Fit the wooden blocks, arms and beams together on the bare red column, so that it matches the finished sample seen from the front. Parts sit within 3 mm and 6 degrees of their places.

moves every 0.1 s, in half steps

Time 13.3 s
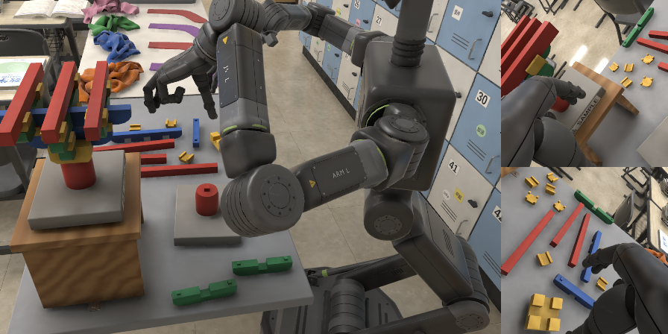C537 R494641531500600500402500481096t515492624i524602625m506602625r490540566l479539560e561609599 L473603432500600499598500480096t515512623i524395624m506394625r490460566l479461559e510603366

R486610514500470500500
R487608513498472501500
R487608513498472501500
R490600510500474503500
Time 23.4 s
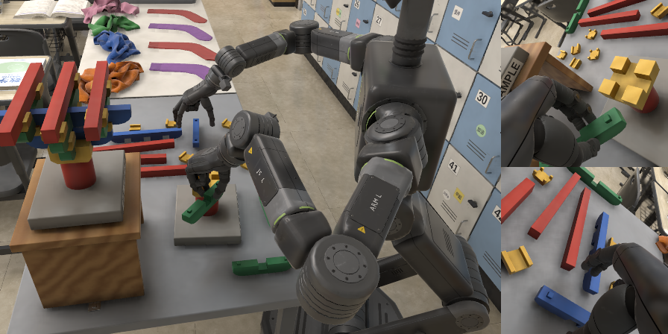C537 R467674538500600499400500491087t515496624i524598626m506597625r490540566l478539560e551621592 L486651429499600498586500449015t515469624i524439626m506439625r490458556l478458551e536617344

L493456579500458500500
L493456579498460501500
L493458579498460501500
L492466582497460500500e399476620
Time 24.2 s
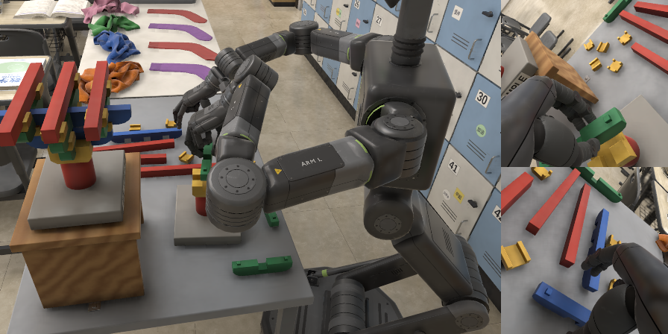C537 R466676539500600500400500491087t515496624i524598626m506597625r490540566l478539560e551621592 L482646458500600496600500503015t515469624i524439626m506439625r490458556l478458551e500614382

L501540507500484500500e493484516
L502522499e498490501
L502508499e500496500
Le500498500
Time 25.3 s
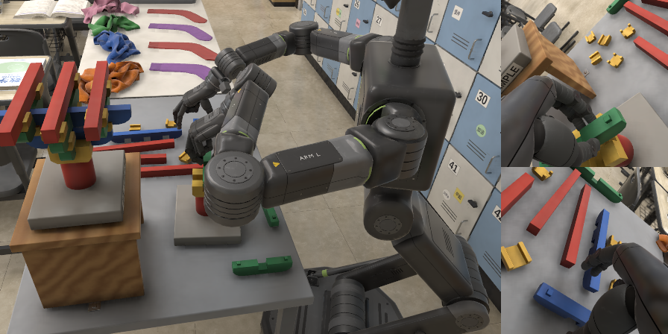C537 R466676538500600500400500491087t515496624i524598626m506597625r490540566l478539560e551622592 L482650458500600496600500507015t515469624i524439626m506439625r490458556l478458551e499612383

hold
hold
hold
Rt500505500i500496500m500495500 L502502499504502505500
Rt500511500i500490500m500489500 L500506497505502509500e506494485
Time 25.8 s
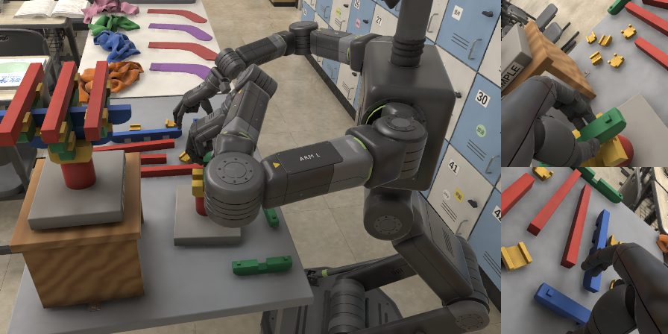C537 R466676538500600500400500491082t515498625i524595626m506595625r490540566l478539560e551622592 L482650458499600497600501507015t515469624i524439626m506439625r490458556l478458551e500612383

Rt500511500i500490500m500488500 L500508497
Rt499511500i500490500m500488500 L502506499e502484496
Rt500511500i500490500m500488500 L502510499e502494496
Rt500510500i500490500m500495500 L502514499e502500496
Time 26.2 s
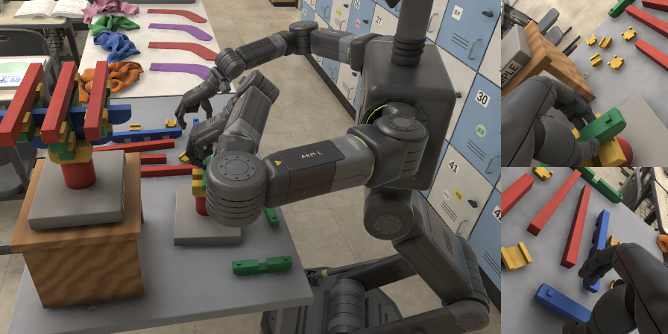C537 R466676538500600500400500491057t515510625i524584626m506581626r490540566l478539560e551622592 L482652458496600498600504507015t515469624i524439626m506439625r490458556l478458551e500610382

Rt500503500i500496500m500495500 L502518499
Rt500502500i500496500 L502516499
Rt500499500m500498500 L502510499
Rt500505499i500495499m500497499r500500499l501500499
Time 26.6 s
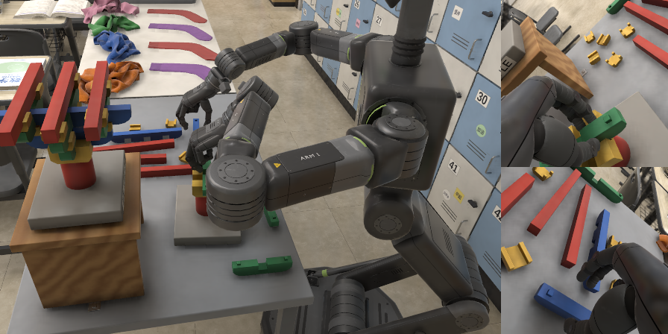C537 R466676538500600500400500491047t515515625i524577626m506577626r490540566l478539560e551621592 L482656458497600498600503507015t515469624i524439626m506439625r490458556l478458551e500612381

Rt500500499i500499500m500499500r500500501
Rt500505499i500497499m500497499r500500499
Rt500500501i500501500m500501500r500500501
R502510499t500505501i500494500m500495500 Lt500493498i499504499m500503499
R503532500t500509500i500490500m500490500 Lt501500500i500501500m500501500
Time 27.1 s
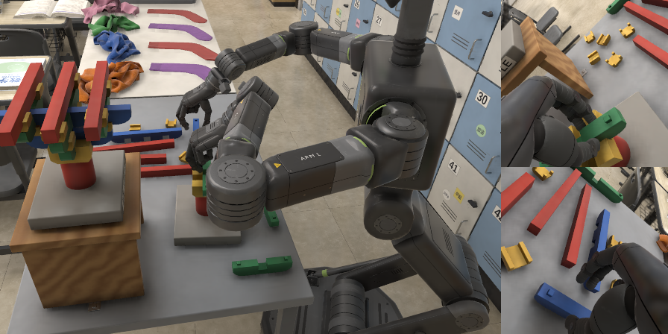C537 R466676538500600501400500491041t515519625i524574625m506575625r490540566l479539559e551622592 L482656458497600498600503507016t515469624i524439626m506439625r490458556l478458551e500612381

R504546499t500512500i500488500m500489500 L503500500t500501500i500499500m500499500
R503546500t500512500i500488500m500488500 L501502502t500501500i500498500m500498500
R502532499498500501500t500510500i500495500m500496500 Lt500501500i500497500m500497500
R502516499t500504500i500496500m500495500 L502498499t500502500i500497500m500497500
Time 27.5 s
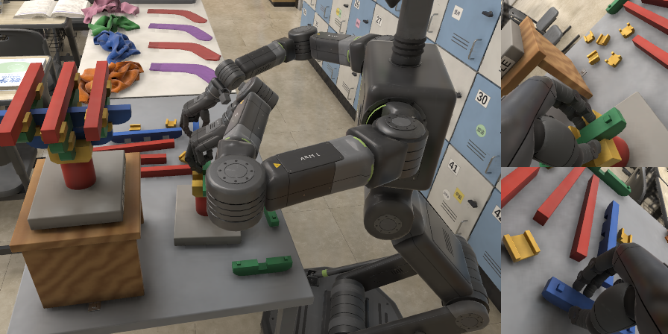C537 R467685538500600500400500491017t515530625i524562626m506562625r490540566l479539559e551626591 L482656458497600498600504507021t515472625i524436626m506436626r490458556l478458551e500612382

Rt500504498m500499499 L502488496t500508500i500491500m500492500r500501502l500501502
Rt501509497i499495498m500496498r500501498l500501499 L501474492t500513500i500487500m500487500r500502506l501503503
Rt501511497i499494498m500496498r500500497l500500497 L502464477t500517500i500483500m500483500l501502505
Rt501513496i499493497m500494498 L503460456t500511500l500501503
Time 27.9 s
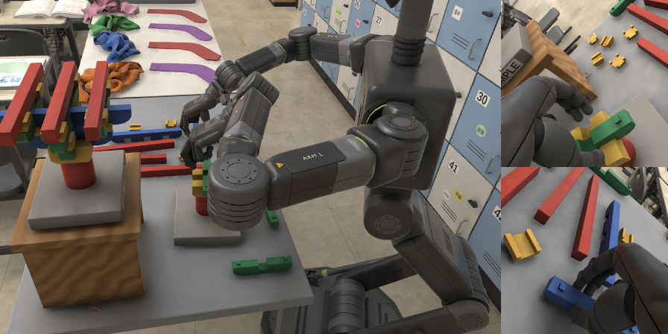C537 R467685538500600500400500491016t515530624i524561625m506562625r490540564l479539557e551626591 L482651455497600498600504507050t515486625i524421626m506421626r490460562l479461555e501610380

Rt501514496r500500497l500500497 L505466431502500499500i500493499r500500502l500500502
Rt502514496i498492498m500493498r500500497 L504474408r500500502l500500502
R502488499t502515496r500500497l501501498 L506482391e581490391
R502470496 L504488382500500497500r500500502l501500502
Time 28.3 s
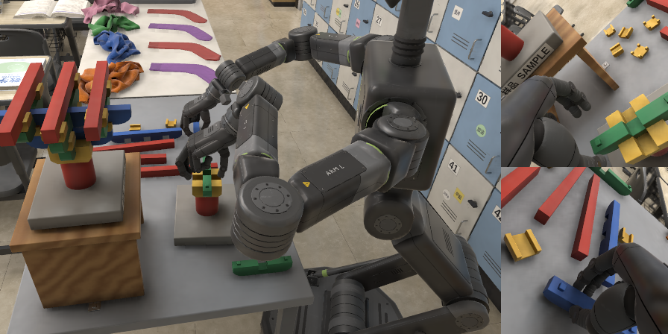C537 R467685538500600500400500491015t515531624i524561626m507561625r490540561l479540555e551626591 L482647440497600499600503507057t515489625i524417625m506417626r490460564l478461557e512608364

R504448489500492500500r500500497l500501498 L504490382r500500502l501500502
R506430476500480500500 L506492381500500497500
R511426460503468500500 L508492390502500499500
R517430442503460500500i499491497r500501498l500501498 L505492400502500499500
